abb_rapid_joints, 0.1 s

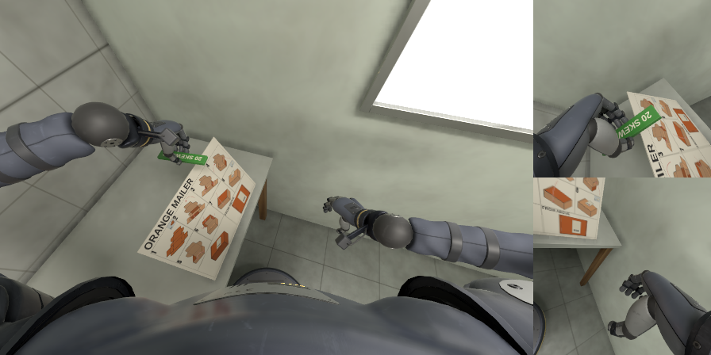R joints 31 74 -81 137 5 -51 69, 330 -221 165, 0 1 -100, 94 34 0, 60, tips 15 10 124, 21 85 125, 4 84 125, -12 85 121, -27 83 111. L joints 73 72 -77 132 56 -67 53, 462 241 350, 0 0 -100, -98 20 0, 25, tips 16 -21 125, 21 -61 126, 4 -61 125, -12 -60 122, -27 -57 110. Torso joints 850. Base. Head 0 58. Camera 120 0 766, 53 0 -85, 0 -100 0
T_ROB_R: MoveAbsJ [30.6,74.4,-81.3,137.1,5.3,-50.7,69.1], vmax, fine, tool0;
T_ROB_R: g_MoveTo 59.6;
T_ROB_R: Set_thumb [14.9,9.8,124.3];
T_ROB_R: Set_index [20.8,84.6,125.4];
T_ROB_R: Set_middle [4.3,84.3,125.0];
T_ROB_R: Set_ring [-12.3,85.0,121.3];
T_ROB_R: Set_little [-26.9,83.4,110.7];
T_ROB_L: MoveAbsJ [73.3,71.9,-76.7,131.9,55.7,-67.4,53.0], vmax, fine, tool0;
T_ROB_L: g_MoveTo 25.1;
T_ROB_L: Set_thumb [15.6,-21.2,124.9];
T_ROB_L: Set_index [20.5,-61.2,125.9];
T_ROB_L: Set_middle [3.7,-61.2,125.2];
T_ROB_L: Set_ring [-12.5,-59.8,122.1];
T_ROB_L: Set_little [-27.1,-56.8,109.6];
Set_torso [849.5];
Set_base [0.0,0.0,0.0];
Set_head [-0.1,57.9];

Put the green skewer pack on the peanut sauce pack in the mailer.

T_ROB_R: MoveAbsJ [30.6,74.4,-81.3,137.1,5.3,-50.6,69.1], vmax, fine, tool0;
T_ROB_R: g_MoveTo 59.9;
T_ROB_R: Set_thumb [15.0,10.2,124.3];
T_ROB_R: Set_index [20.8,84.9,125.4];
T_ROB_R: Set_middle [4.3,84.1,125.0];
T_ROB_R: Set_ring [-12.3,84.4,121.3];
T_ROB_R: Set_little [-27.5,87.0,109.6];
T_ROB_L: MoveAbsJ [73.3,71.8,-76.7,131.9,55.6,-67.5,53.0], vmax, fine, tool0;
T_ROB_L: g_MoveTo 10.5;
T_ROB_L: Set_thumb [15.6,-35.1,121.5];
T_ROB_L: Set_index [20.3,-54.0,123.8];
T_ROB_L: Set_middle [3.9,-57.9,123.9];
T_ROB_L: Set_ring [-12.2,-57.3,121.2];
T_ROB_L: Set_little [-27.2,-56.7,109.6];
Set_base [-60.7,-0.7,1.5];
